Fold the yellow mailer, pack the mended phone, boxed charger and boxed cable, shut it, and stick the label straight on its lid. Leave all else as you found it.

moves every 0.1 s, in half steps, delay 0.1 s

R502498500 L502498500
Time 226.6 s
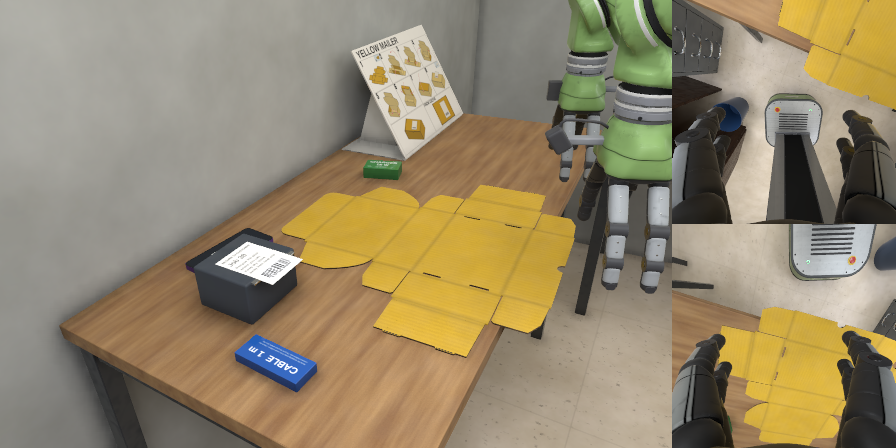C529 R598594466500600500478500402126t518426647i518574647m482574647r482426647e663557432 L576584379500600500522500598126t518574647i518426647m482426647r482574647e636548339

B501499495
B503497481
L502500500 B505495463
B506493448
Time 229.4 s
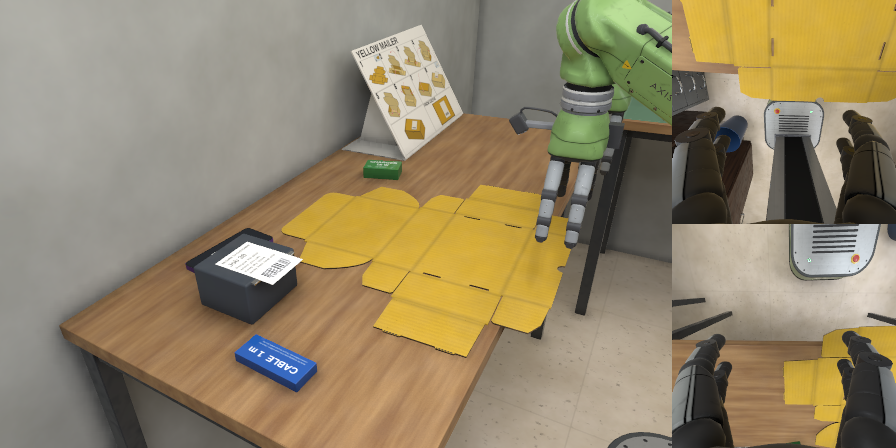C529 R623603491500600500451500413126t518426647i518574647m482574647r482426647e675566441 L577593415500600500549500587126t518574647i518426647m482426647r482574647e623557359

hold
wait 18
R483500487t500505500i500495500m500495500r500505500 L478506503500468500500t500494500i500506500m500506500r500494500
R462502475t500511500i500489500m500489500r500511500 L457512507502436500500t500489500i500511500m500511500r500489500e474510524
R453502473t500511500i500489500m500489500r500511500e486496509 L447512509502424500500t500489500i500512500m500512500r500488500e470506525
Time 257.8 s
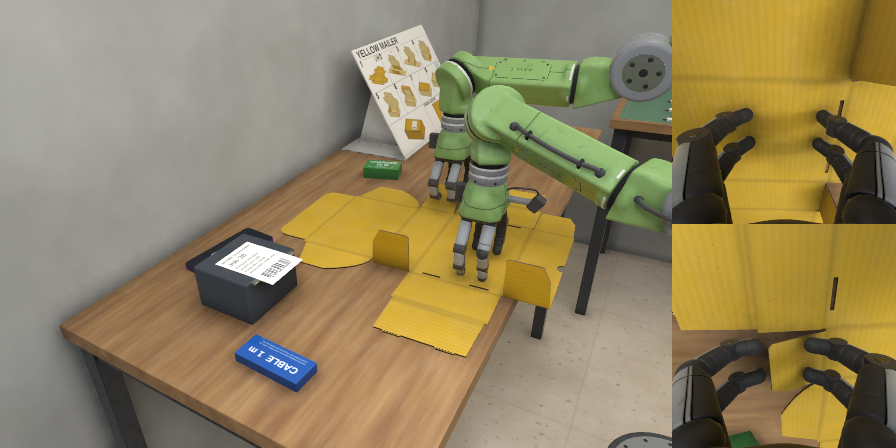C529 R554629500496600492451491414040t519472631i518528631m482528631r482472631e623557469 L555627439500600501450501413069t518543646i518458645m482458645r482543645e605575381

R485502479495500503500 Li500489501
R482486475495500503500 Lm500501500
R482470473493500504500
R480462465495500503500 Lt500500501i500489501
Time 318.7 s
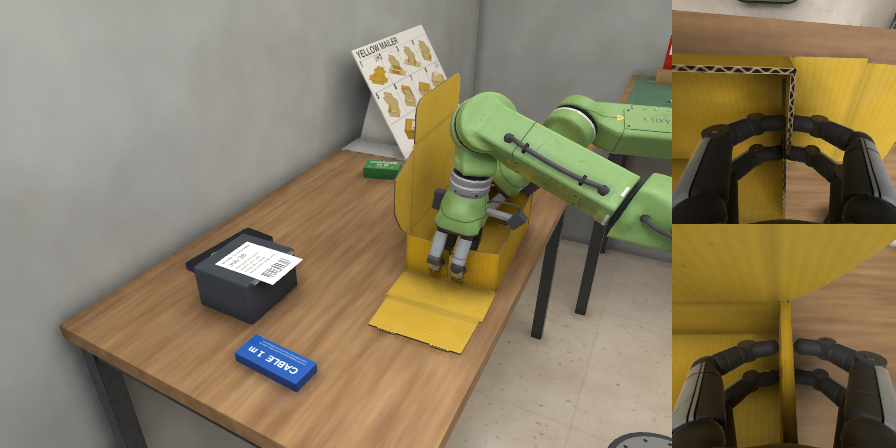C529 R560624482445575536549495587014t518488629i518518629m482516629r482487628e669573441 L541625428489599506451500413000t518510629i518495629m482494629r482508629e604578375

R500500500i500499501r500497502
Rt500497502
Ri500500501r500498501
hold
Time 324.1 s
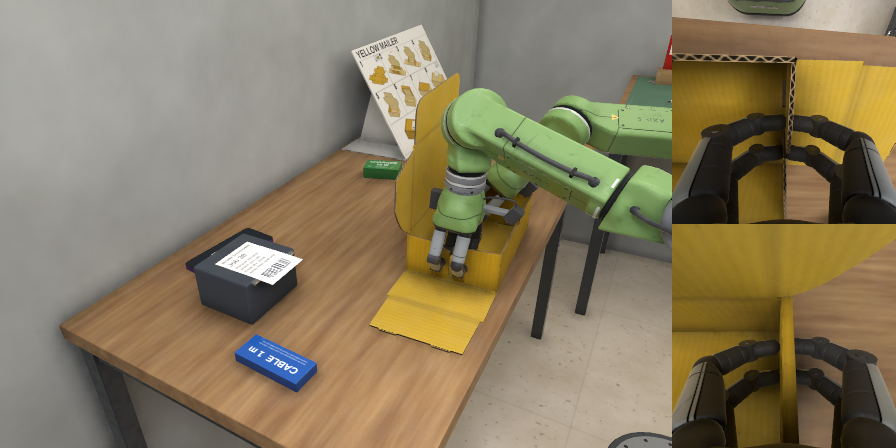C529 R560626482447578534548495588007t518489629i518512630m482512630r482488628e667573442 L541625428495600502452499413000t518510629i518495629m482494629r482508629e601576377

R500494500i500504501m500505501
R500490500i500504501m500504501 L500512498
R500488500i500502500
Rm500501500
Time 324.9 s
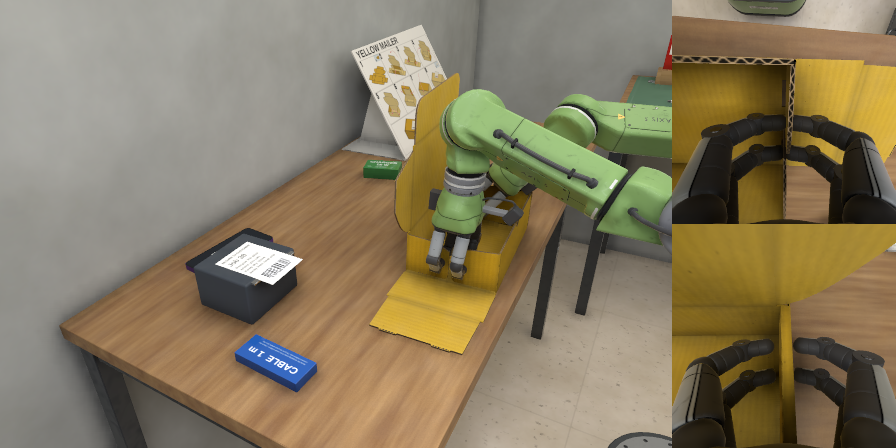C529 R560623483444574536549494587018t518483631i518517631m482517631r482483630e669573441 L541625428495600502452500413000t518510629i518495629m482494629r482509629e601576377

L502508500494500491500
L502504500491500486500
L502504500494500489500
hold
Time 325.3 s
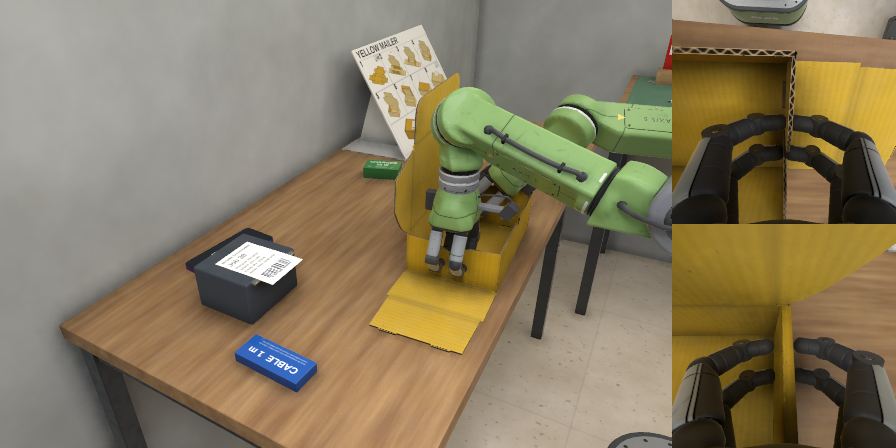C529 R560623483444574536549494587018t518483631i518517631m482517631r482483630e670573441 L541625428500600499452499412000t518510629i518495629m482494629r482508629e599575379

R502500500
hold
Rt500503500i500497500m500497500
R502504500t500506500i500495500m500495500
R502506500i500495500m500495500
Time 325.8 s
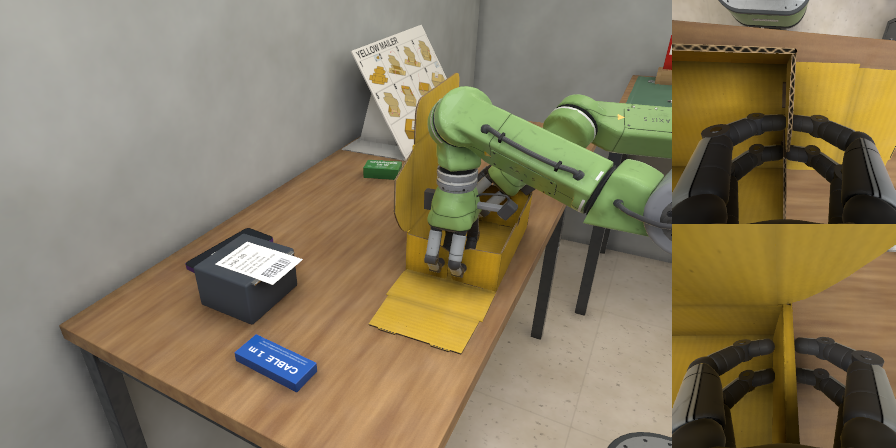C529 R560623483444574536549494587016t518485631i518516631m482516631r482482630e670573441 L541625428501600499452499412000t518510629i518495629m482494629r482508629e598574379

R500506500t501504500i500495500m500495500
R500506500t501498500i500500499m500495500
R500510500t500504496i500491495m500491495r500509496
R500512500t500510492i500482488m500483488r500518489
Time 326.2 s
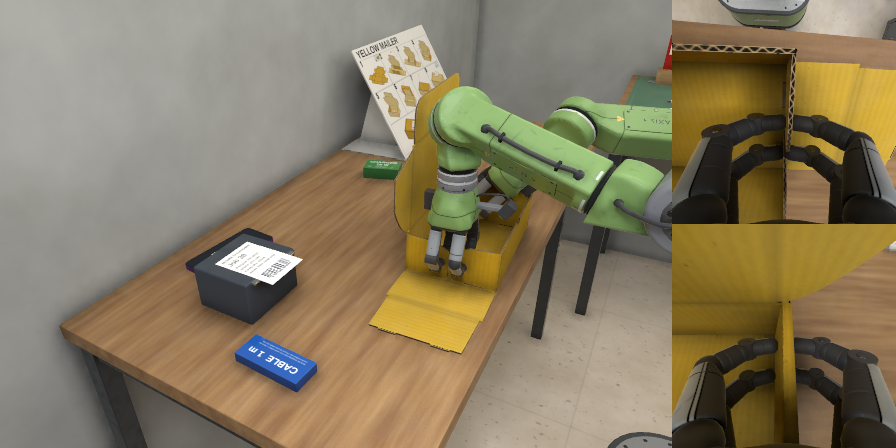C529 R560624483444574536549494587010t519487631i518514631m482512631r482483630e670573441 L541625428501600499452499412000t518510629i518495629m482494629r482508629e598574379

R502514498t500516489i500476483m500478483r500524484
R501516496t500513492i500478485r500517489
R501518496t500512492
R502520498r500517490
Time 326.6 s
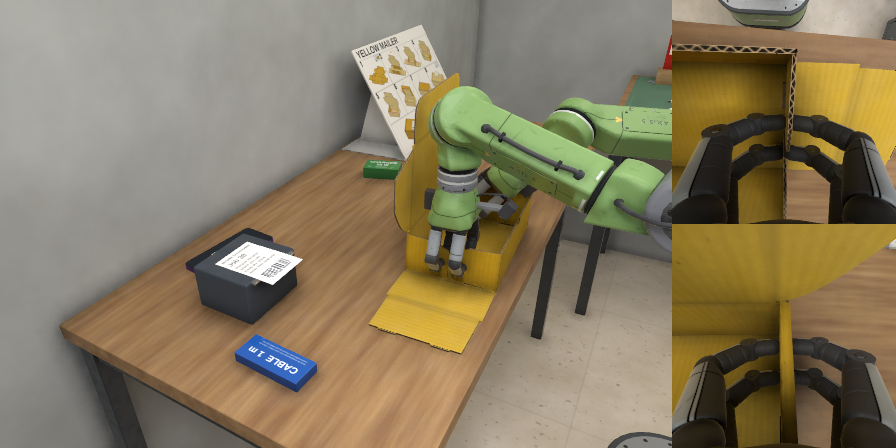C529 R560625483444574537549494587005t519491628i518511629m482510629r482489628e669573441 L541625428501600499452499412000t518510629i518495629m482494629r482508629e598574379

Rr500518488 L502506498
hold
hold
R502532498t500511493i500480487m500480487r500516490
R503544495t500508495i500483490m500484490r500512493
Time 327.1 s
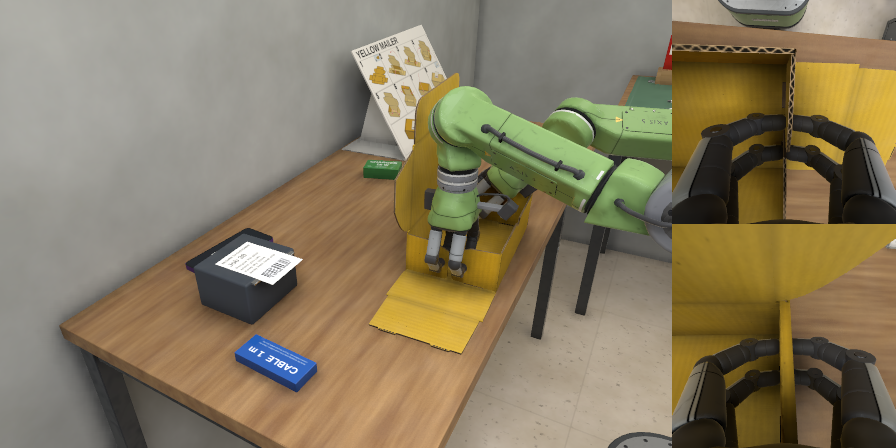C529 R559625483444574536549494587005t519491628i518511629m482510629r482489627e669573441 L541625428501600499452499412000t518510629i518495629m482494629r482508629e598574379

R504550497t500506496i500486492m500487492r500509495 L502508498
R504556497t499504497i500488494m500489494r500507496 L500510500
Rt499503498i500490495m500490495r500506497 L500512500
Ri500491496m500491496r500504498 L500514500
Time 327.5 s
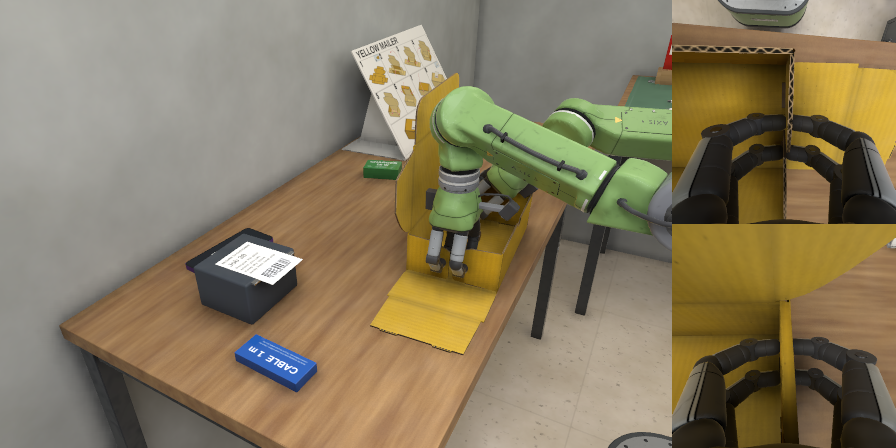C529 R559625483444575536549495587005t518491628i518512628m482511629r482489627e668573441 L542625428501600499452499412000t518510629i518495629m482494629r482508629e598574379

Rt500502499i500491497m500492497r500503499
Ri500492497
Rm500493497
Rt500501500r500502499
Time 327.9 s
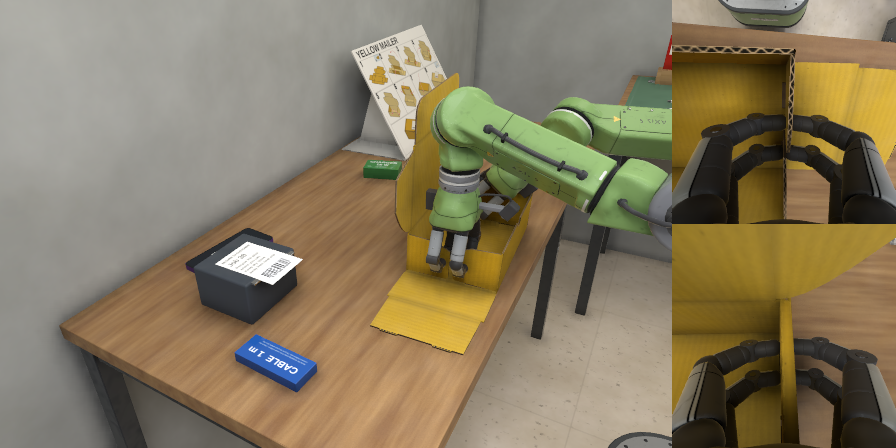C529 R559625483445576535549495587005t518491628i518512629m482511629r482489627e667573442 L542625428500600499452499412000t518510629i518495629m482494629r482508629e598574379

Ri500493498m500494497r500501500
R502554500t500500501i500494498m500495498
R502556500i500495498r500500501
Rm500495498
R502556500m500496498r500499500
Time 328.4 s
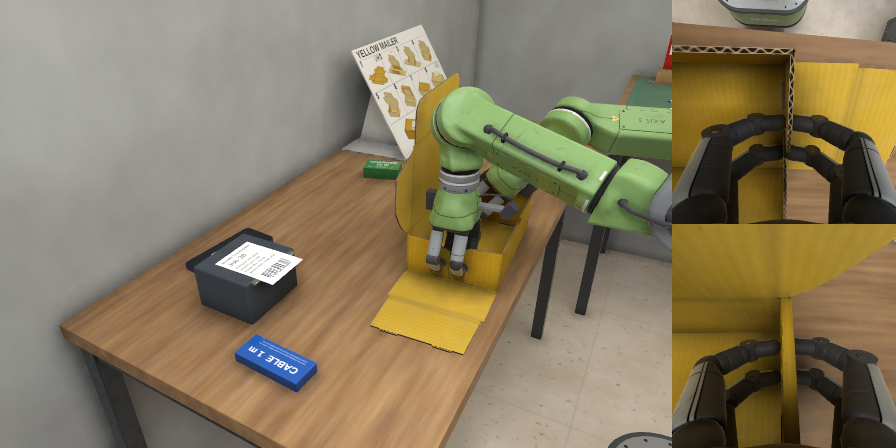C529 R560626483446577535548495587006t518490629i518512629m482511629r482489628e667573442 L542625428500600499452499412000t518510629i518495629m482494629r482508629e598574379

Rt500499500i500495499r500499500
Rm500496499
R502554502506500509500
R504550501i500495499 L498514500
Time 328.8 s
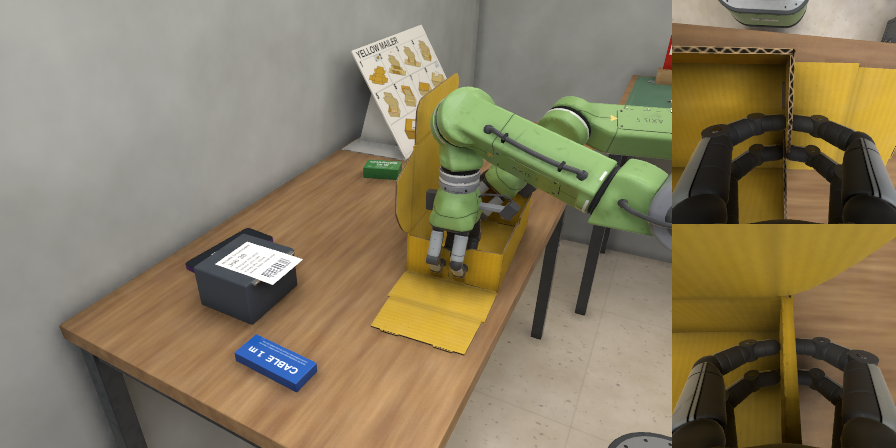C529 R559626482446577534548495588007t518489629i518513629m482512629r482488628e666573442 L542625428501600499452499412000t518510629i518495629m482494629r482508629e598574379

R504536501t500499500i500497499m500498499r500499501
R504520501t500496501i500501500m500502500r500497502
R504504501t500494502i500504501m500504501r500495502 Li500506497m500507497r500491496
R502494502i500504501m500505501r500496502
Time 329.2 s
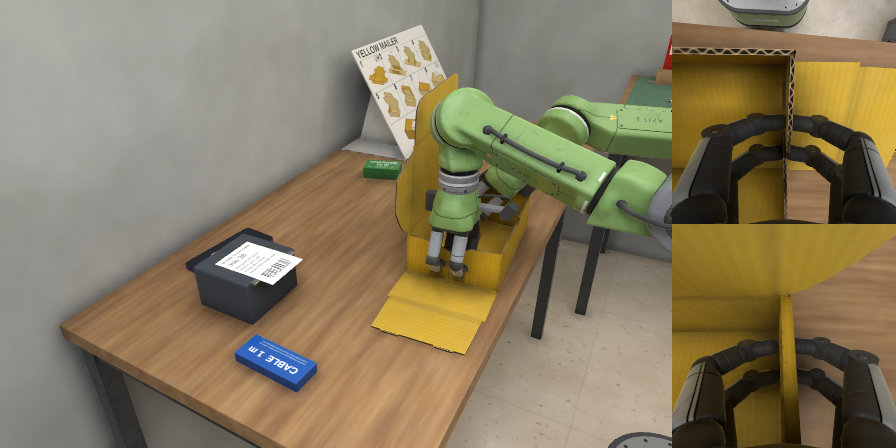C529 R559626482447578534548495587011t518487629i518514630m482513630r482487629e666573442 L542625428501600499452499412000t518510629i518495629m482494629r482509629e598574379

R502488502i500503501
R502488500m500502500
R500490500
hold
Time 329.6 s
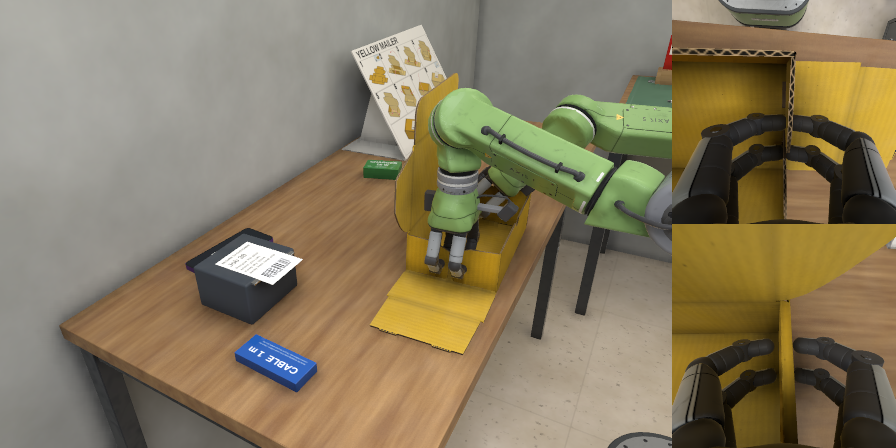C529 R560623482444575536548495587018t518483631i518517631m482517631r482484631e669573441 L541625428501600499452499412000t518510629i518495629m482493629r482508629e598574379

hold
hold
L502508498
L502504498
L502502498
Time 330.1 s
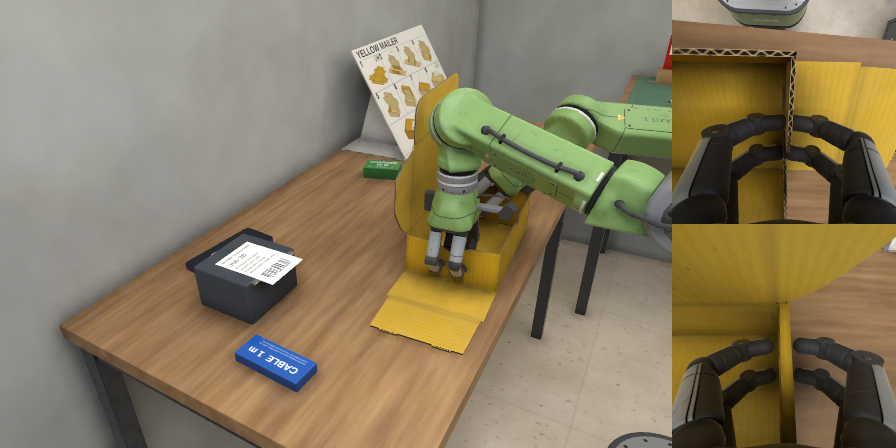C529 R560623483443574536548495587018t518483631i518517631m482517630r482484631e670573441 L541625428501600499452499412000t518510629i518495629m482493629r482508629e598574379

L502500498
hold
hold
hold
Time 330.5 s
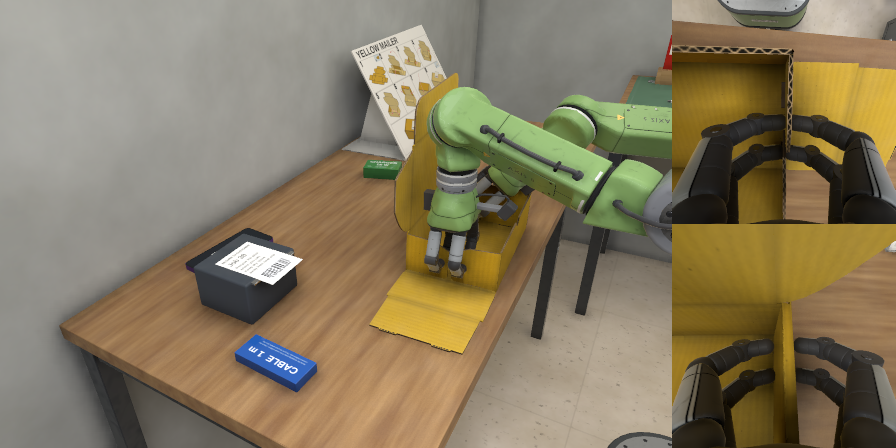C529 R560623483443574536548495587018t518483631i518517631m482517630r482483631e670573441 L541625428501600498452499412000t518510629i518495629m482493630r482508629e598574379

L504500499t500497498i500505497m500506497r500493496
Lt500497499m500505498r500494497
L502498500i500504498
Lt500498499
Rr500501499 L502496500
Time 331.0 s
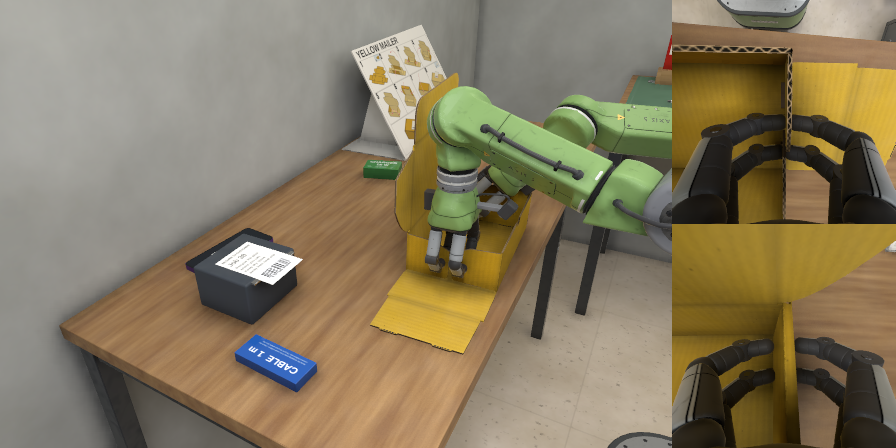C529 R560623483443574536548495587018t518483631i518517631m482517630r482483631e670573441 L541625428502600498452499412000t518510630i518495630m482493630r482508630e598574379

Lr500495498
Lm500504498
Li500503498
Rr500501500
hold
L500498498501500504500
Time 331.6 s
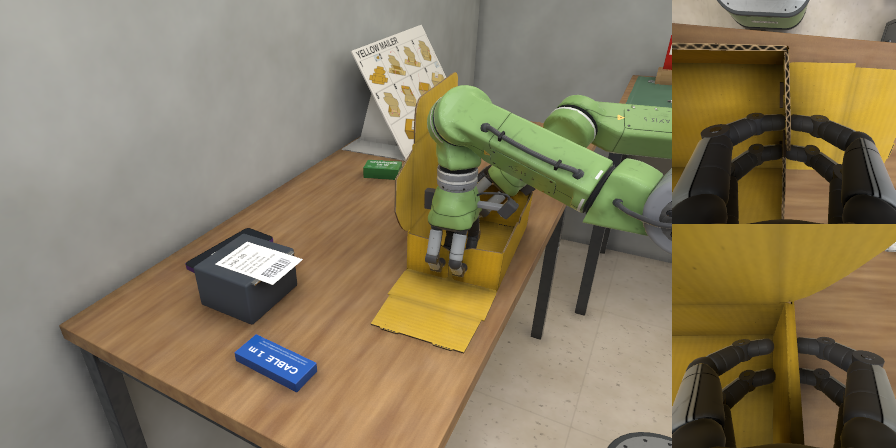C529 R560623483443574536548495587018t518483631i518517631m482517630r482483630e670573441 L542625428502600498452499412000t518510630i518495630m482493630r482508630e598574379

L500498498503500505500
L502498500504500507500
L502498500504500507500
L502498500
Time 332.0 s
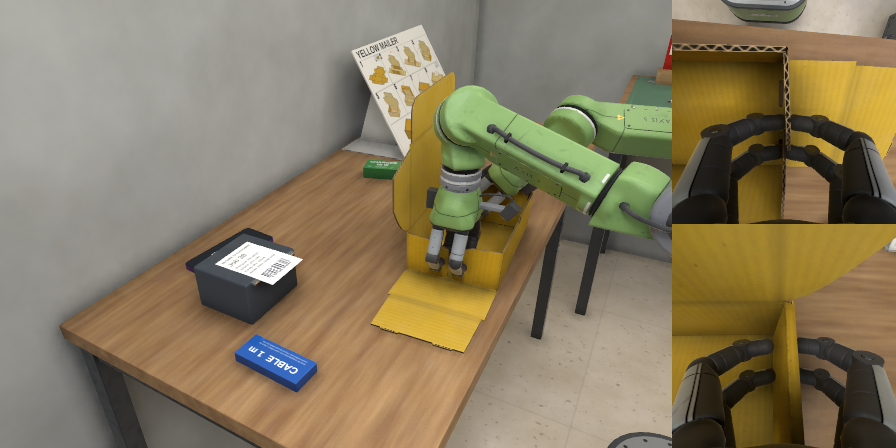C529 R560623483443574536548495587018t518483631i518517631m482517630r482483630e670573441 L541624428497600500452499412000t518510630i518495630m482493630r482508630e600575378

hold
hold
hold
R500502502500498500500t500505500i500495500m500495500r500500501
R499504504r500500501
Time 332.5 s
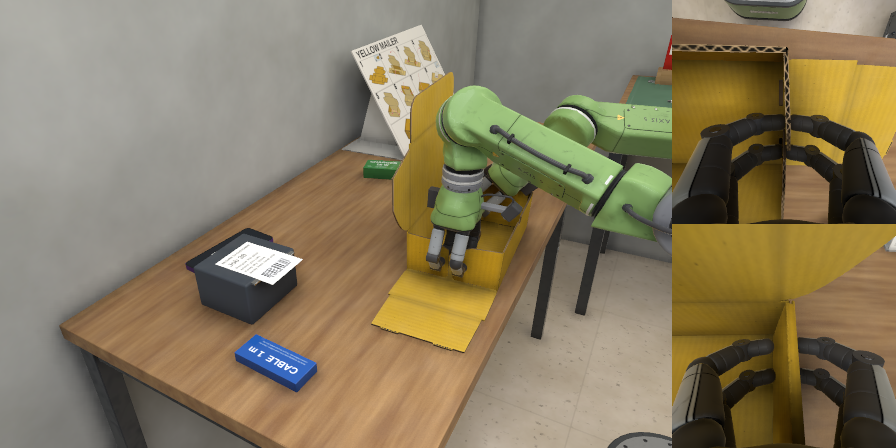C529 R560623483443574536548495587018t518483631i518517631m482517630r482483630e670573441 L541624428497600501452499412000t518510630i518495630m482493630r482508630e600575378

R499504506500498502500i500500499m500495500r500500501
R501506504t500503500m500495500r500500499
R502508502t500502498i500494497m500496498r500507497
R502510500t500508494i500483492m500487492r500516491
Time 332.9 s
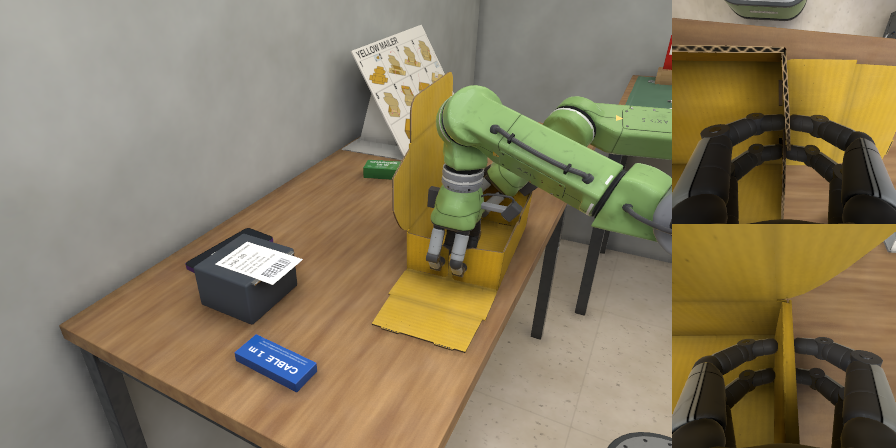C529 R559624484442574535547495588012t518488631i518516630m482512631r482483631e670573441 L541624428497600501452499412000t518510630i518495630m482493630r482508630e600575378

R502514500t500513490i500476485m500479484r500523485
R502516498t500513491i500478485m500478484r500520487
R502518498500498500500m500479485r500518489
R504520497r500517489
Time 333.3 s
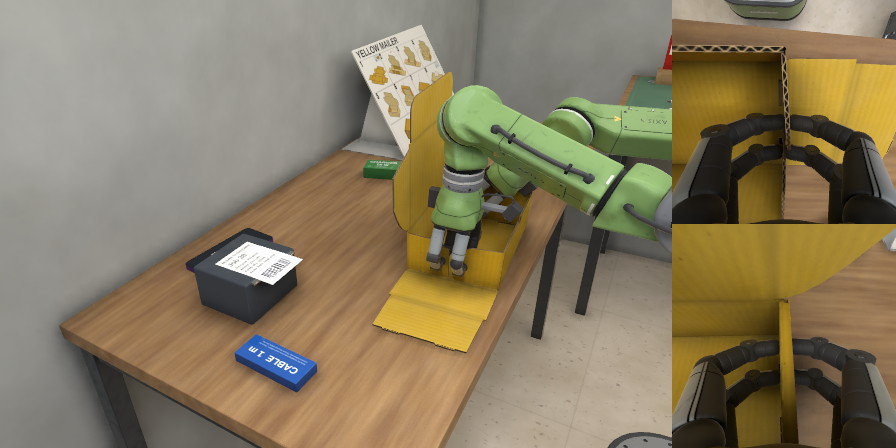C529 R559624484443574536548495588005t518490628i518511629m482510629r482489628e669573441 L541624428497600501452499412000t518510630i518495630m482493630r482508630e600575378

hold
Rr500519488
R504522499
hold
Rt501510493i500480487m500481487r500517489
R504532499t501507495i500484491m500485490r500513492
R504544499t500506496i500487493m500487492r500510494
R504550499t500504497i500489494m500489494r500508496 L500500500
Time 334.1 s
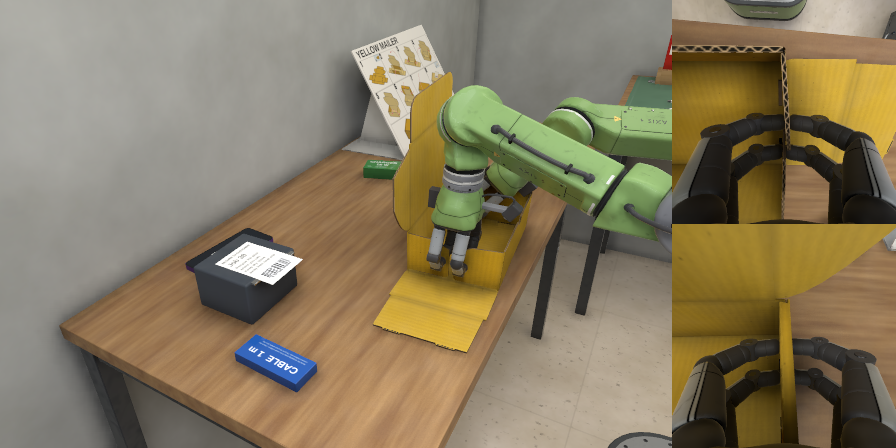C529 R559625484443574536548495588005t519490628i518511629m482510629r482489628e669573441 L542624428497600501452499412000t518510630i518495630m482493630r482508630e600575378

R504554499t500503498i500490495m500491495r500506497
R504554499t500502498i500491496m500492496r500505498 L498504500500500500500t500498499i500503499m500505496r500495496
Rt500502499i500492497m500493497
Rr500504498
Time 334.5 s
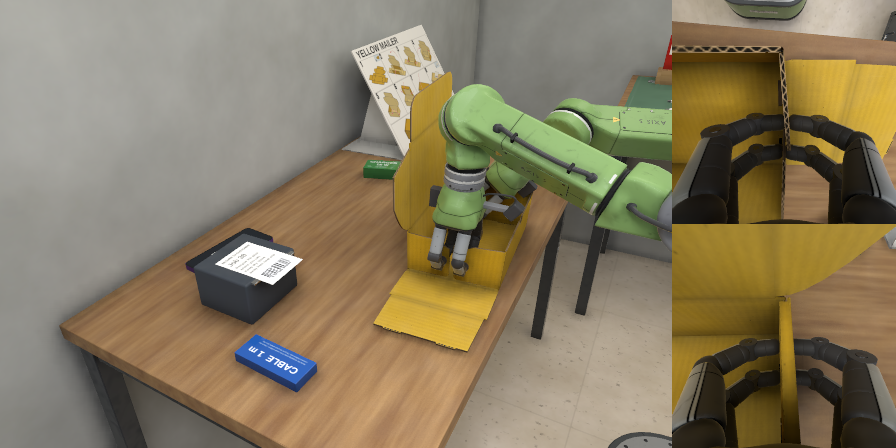C529 R559625484444575535548495588005t519490628i518512628m482511628r482489627e668573442 L542624428496600501452499412000t518510630i518495630m482493630r482508630e600575378

Rt500501500i500493498m500494498r500503499 L498502502
R504544499t500502500i500491497m500492497r500505498 Lt500499500i500502499m500504498r500496498
R502524500t500506497i500485493m500486493r500511494 L498498502i500501500m500501500r500499500
R500506500t500508495i500483490m500484490r500513492 L500496500t500501500i500499500m500499500r500501500
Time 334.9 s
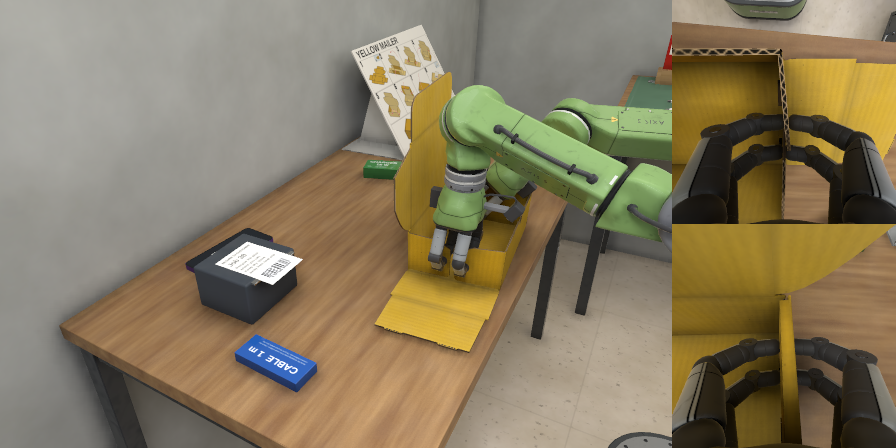C529 R559626484444575535548495588005t519490628i518512628m482511628r482489628e667573442 L542624428496600501452499412000t518510630i518495630m482493630r482508629e601575377

R500502500r500514492 L500494500m500499500r500501500
R500502500 L500490500t500502500i500498500m500498500r500502500
Rr500514491 L504482497t500503500i500497500m500498500r500502500
L507470496t500506500i500492500m500493500r500506500
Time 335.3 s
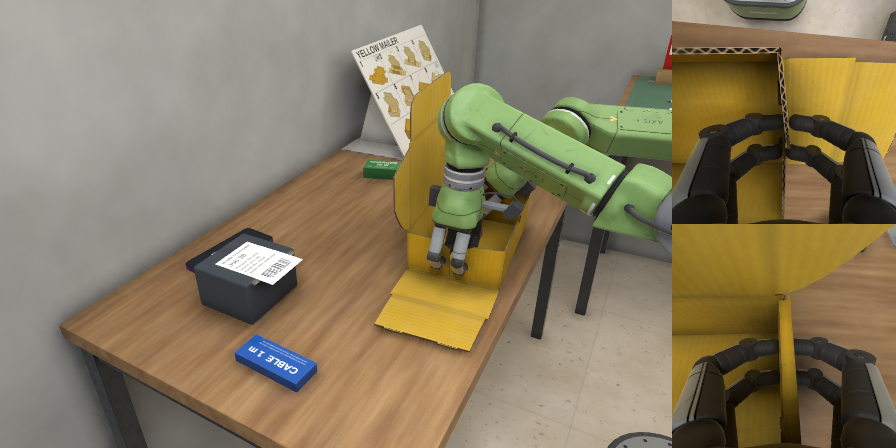C529 R559626484444576535548495588005t519490628i518511628m482510629r482489628e668573442 L542623428496600501452499412003t518512630i518493630m482491630r482510630e601576377

L509440494500500502500t500511501i500486500m500488500r500511500
L508414488501500504500t500514500i500482500m500483500r500516500
R502502502 L494418473507500513500t500510500
R505502503 L478438455513498522500
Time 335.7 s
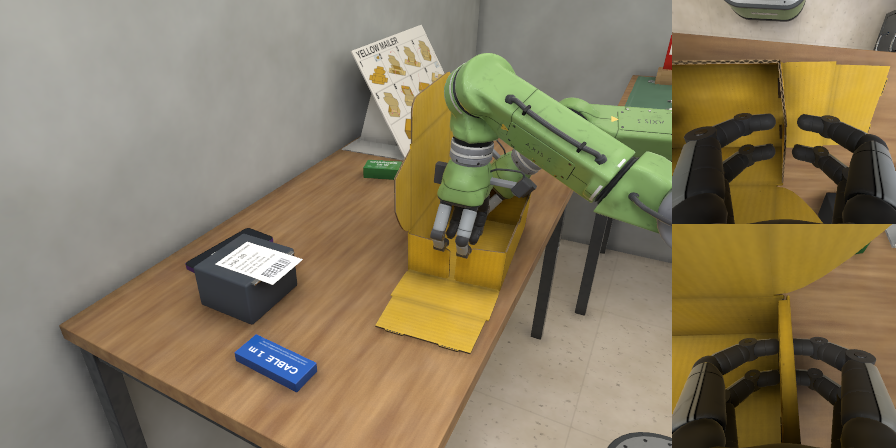C529 R559626484444575535547495588005t519490628i518511629m482510629r482489628e668573441 L543611426494600502452499412026t518523631i518481630m482480630r482520630e601573377

R505504505 L463472438515498521500
R506504507 L454502428513500512500
R506504507 L452534428505500495500
R506504507 L453558434497500478500
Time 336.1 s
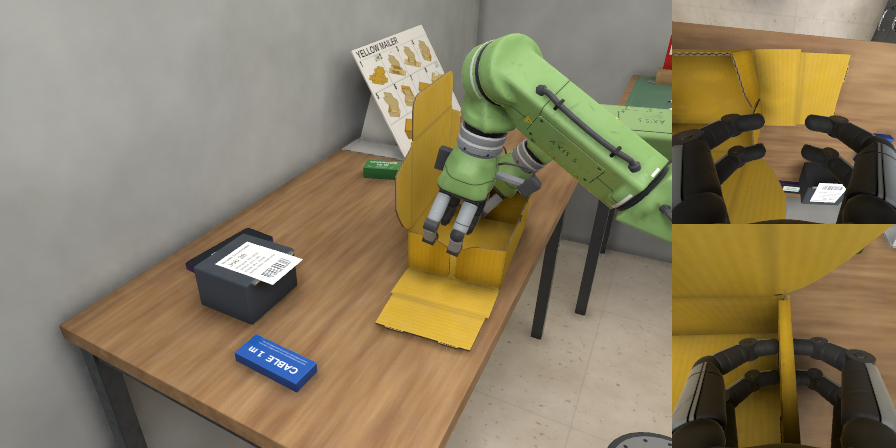C529 R559625485444575535548495588005t519490628i518511629m482510629r482489628e668573442 L535604414481598512452502412039t518528630i518473630m482473630r482527630e604576369

R503510505 L456568438492500471500
R503514504 L461564443492502471500
L478540464494502481500
R504514501 L493516487496500493500
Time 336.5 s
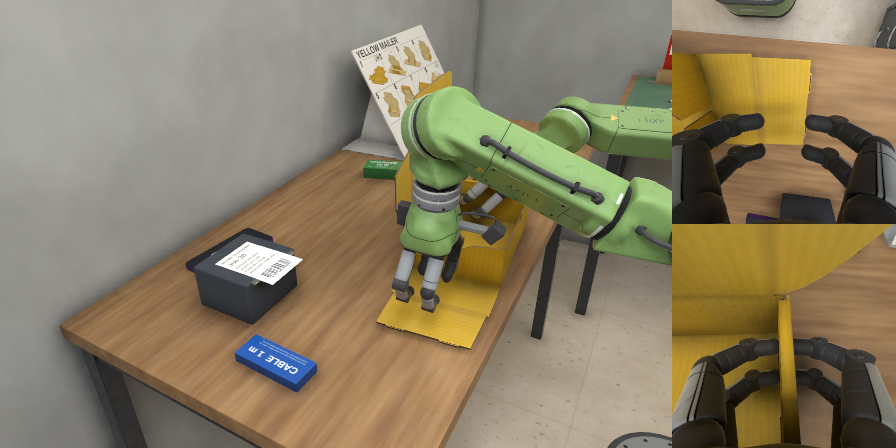C529 R560626486444575535548495588005t519490628i518511629m482510629r482489628e668573442 L526617400501600509453508412039t518528630i518473630m482472630r482527630e595574367

L500502500
hold
hold
hold
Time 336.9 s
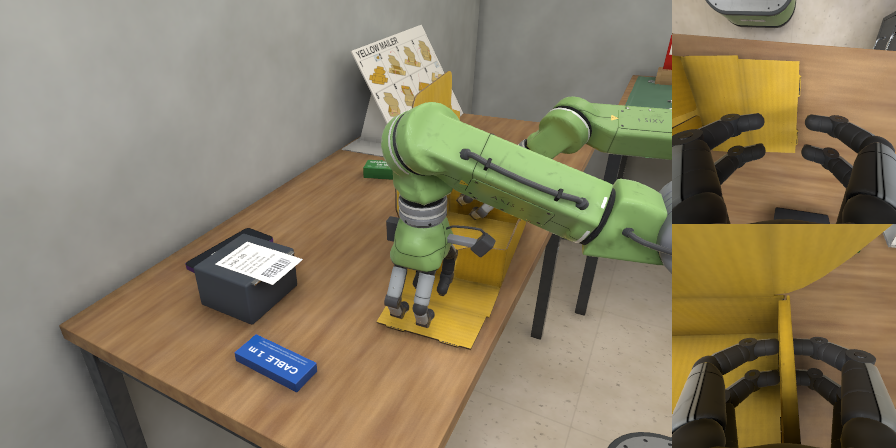C529 R560626486444575535548495588005t519490628i518511629m482510629r482489628e668573442 L525619399504600507453508412039t518528630i518473630m482472630r482527630e593573367

hold
hold
hold
L506524499500496500500
L512548498500494500500
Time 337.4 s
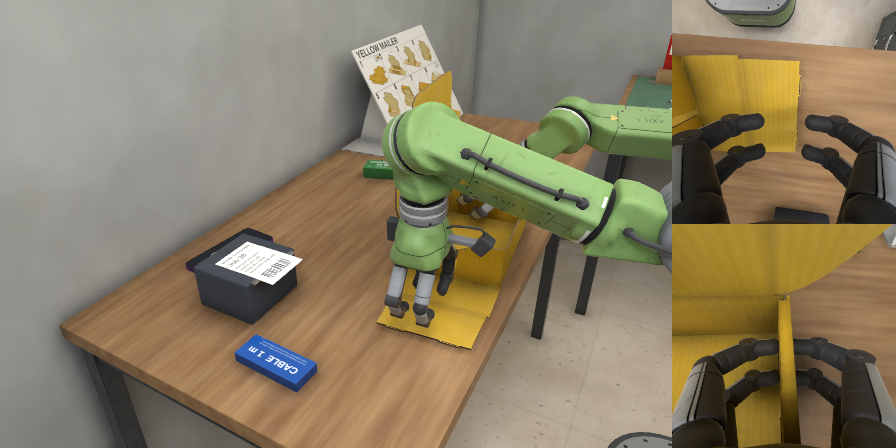C529 R560626486444575535548495588005t519490628i518511629m482510629r482489628e668573442 L525620399504600507453508412039t518528630i518473630m482472630r482527630e593574367

L510552498
L504542501
L503528505
L504514507
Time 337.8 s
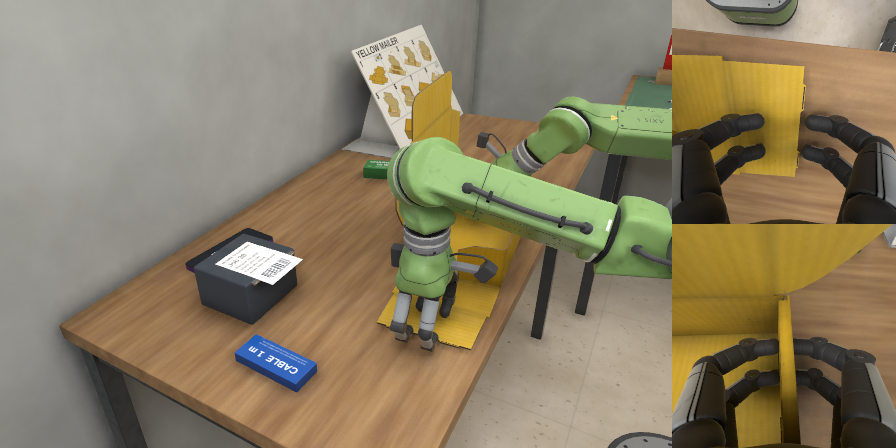C529 R560626486444575535548495588005t519490628i518511629m482510629r482489628e668573442 L527630398504600507455508411039t518528630i518473630m482472630r482527630e595576366

L504504509
L506500509
L509498512
L509500512
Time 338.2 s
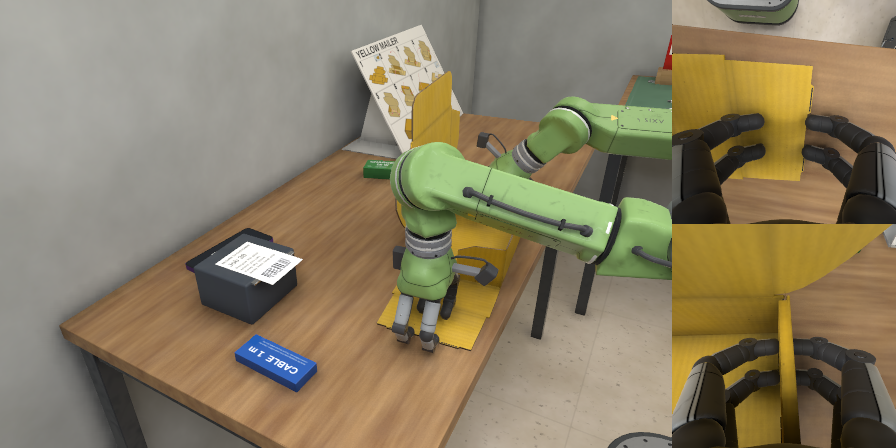C529 R560626486444575535548494588005t519490628i518511629m482510629r482489628e668573442 L527631400504600507455508411040t518529631i518473630m482472630r482528630e596577366

L506500511r500499500
L506498509t500498500i500506498m500506498r500493498
L506492509498500500500
L506482509495500503500
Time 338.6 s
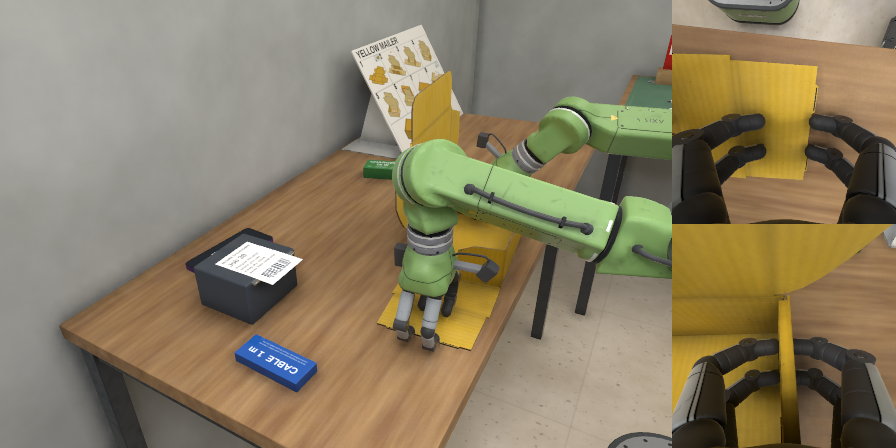C529 R560626486444575535548494588005t519490628i518511629m482510629r482489628e668573442 L528631401504600507455508411041t518532632i518475629m482475629r482531631e596577367

L507472513487500507500
L510468516482500510500
L512468520478500511500t500496499m500501500r500491497
L515470523478500511500t500495499i500502500m500502500r500490497
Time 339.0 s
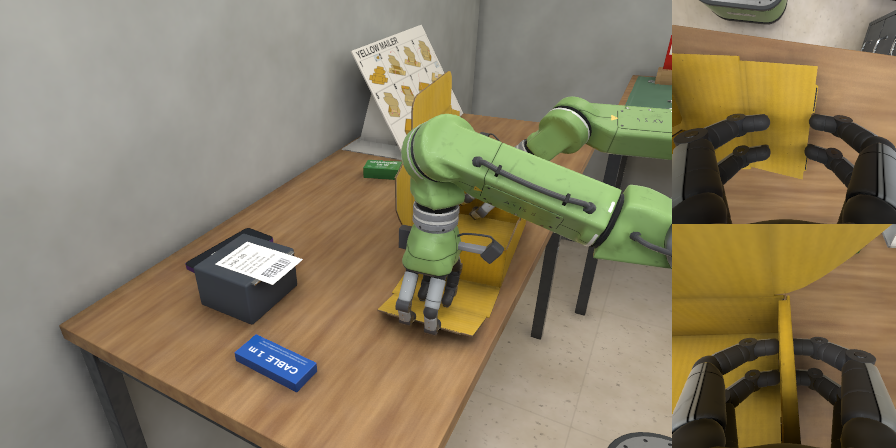C529 R560626486444575535548494588005t519490628i518511629m482510629r482489628e668573442 L528625402497600496456495411038t518532632i518478628m482478628r482531631e597576369

L516474527478502511500t500493497i500504499m500504499r500488496
L516480529479502508500r500488496
L516484529483500508500i500502500m500502500r500489497
L513490524489500504500t500497499i500498501m500498501r500493499
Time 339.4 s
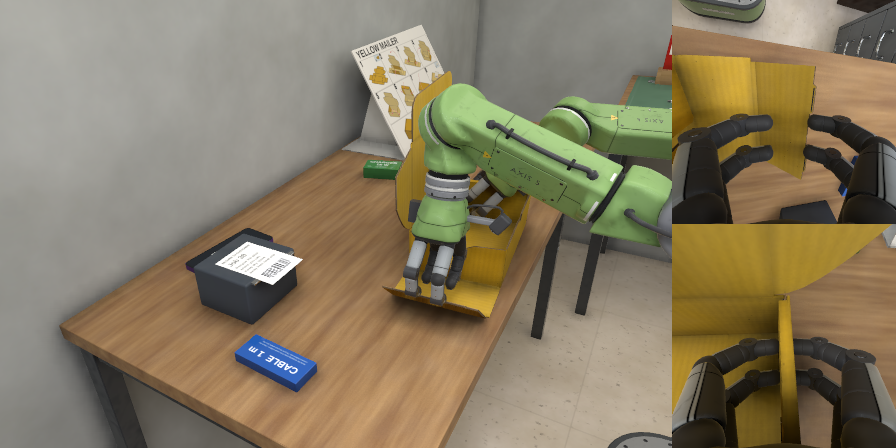C529 R560626486444575535548494588005t519490628i518511629m482510629r482489628e668573442 L530619406489597480456477413033t518530630i518482628m482481628r482529630e598574374

L502496498504500497500
L485504466518500488500
L478516455523500485500t500496500i500496501m500496501
L482526463524500487500t500500501i500492502m500492502r500504501
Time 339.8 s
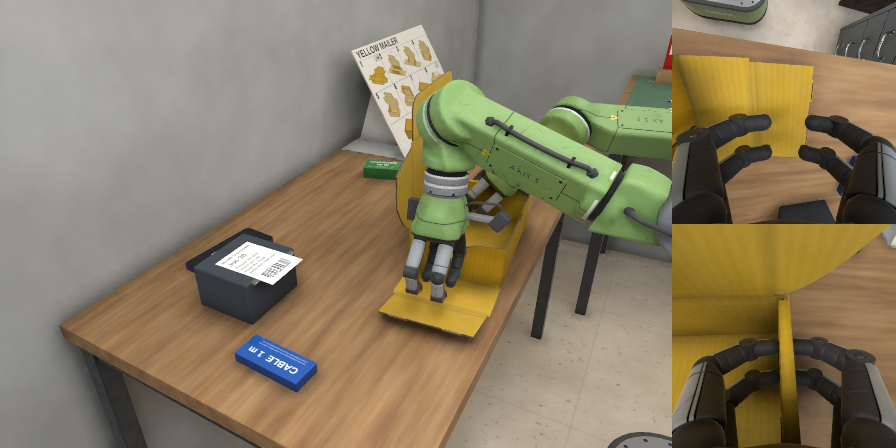C529 R560626486444575535548495588005t519490628i518511629m482510629r482489628e668573442 L529619403493599485456483412032t518528630i518480629m482479629r482523629e598574374

L492520479517500492500
R504514499 L497506495508500498500
L500500500
hold
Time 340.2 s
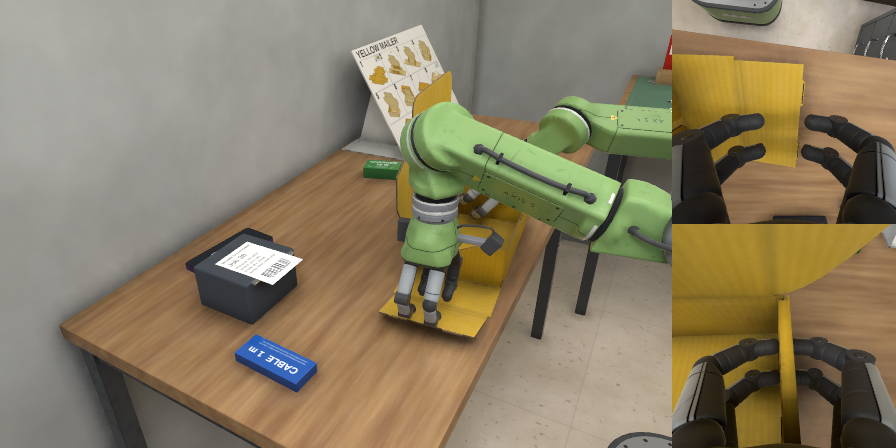C529 R560626486444575535547494588005t519490628i518511629m482510629r482489628e668573442 L527622400498600495455495411039t518528631i518472630m482472631r482527630e596575369

hold
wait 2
L502502502505500497500t500502500i500499500m500499500r500502500
L502504502511502494500t500506503i500493504m500493504r500507504
L500506500513502493500t500509508i500488511m500488511r500513511
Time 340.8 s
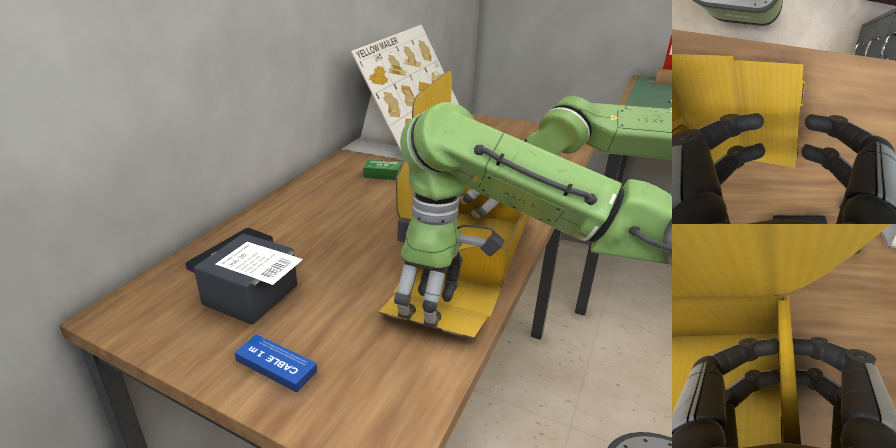C529 R560626486444575535547494588005t519490628i518511629m482510629r482489628e668573442 L527623400498600497455496411040t518528631i518472630m482472631r482528630e596575369

L500508500513500493500t500514515i500485515m500485515r500515515
L500510500511500496500t500518512i500483511m500483511r500517511
L503508504509500496500t500515507i500486506m500486506r500514506
Rt499509494m500485491 L503506505505500497500
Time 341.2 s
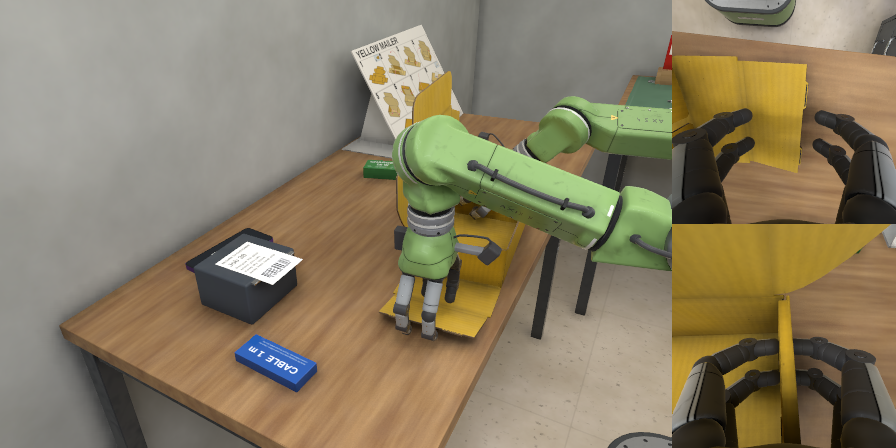C529 R560626486444575535547494588005t519490628i518511629m482510629r482489628e668573442 L527624400503600506455507411073t519544645i518455645m482455645r482545645e595576367

L506508511504500497500
L512506520t500502500r500501500
L516502527
L517498533t500501500
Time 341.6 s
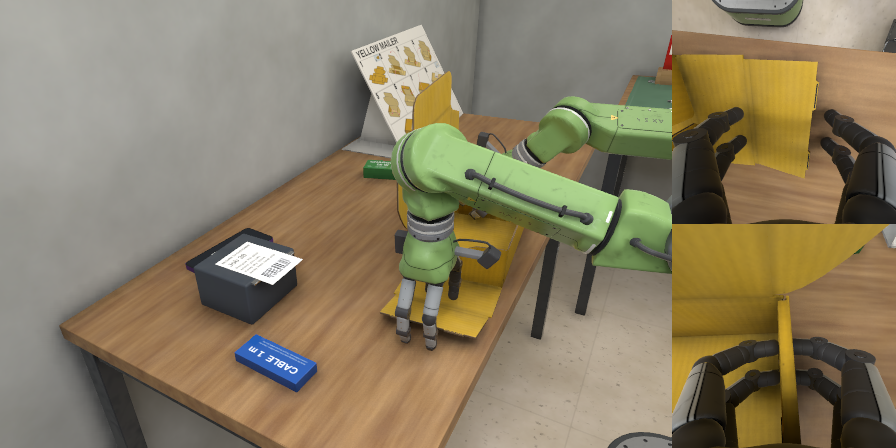C529 R560626486444575535547495588005t518490628i518511629m482510629r482489628e668573442 L529626402505599509455510411090t519553647i518446647m482446647r482554647e596576367

L518494535
L518482535496500503500
L522474538491500506500
L525472542489500506500t500494501
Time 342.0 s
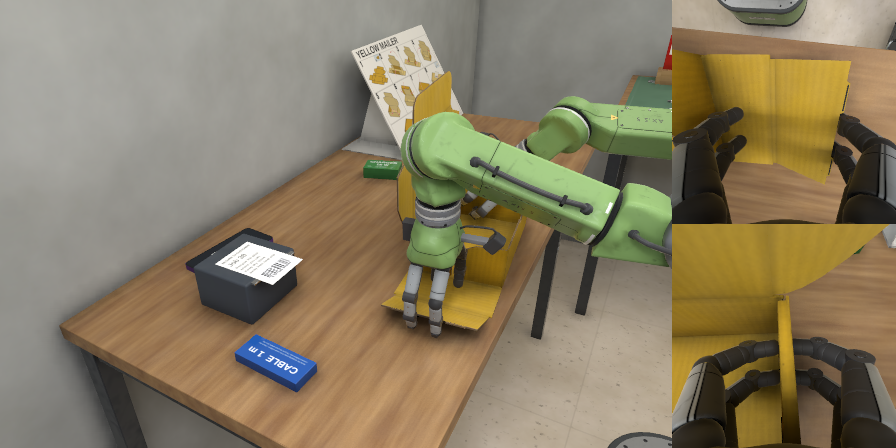C529 R560626486444575535547495588005t518490628i518511629m482510629r482489628e668573442 L532624409504600508455508411096t519559646i518446647m482446647r482556646e597576370

L526474546489500504500t500492501r500497501
L527484550487500505500t500490502
L529490549485500505500t500492502i500501500m500501500r500496501
L526492546487500507500t500493501i500507500m500507500r500492501
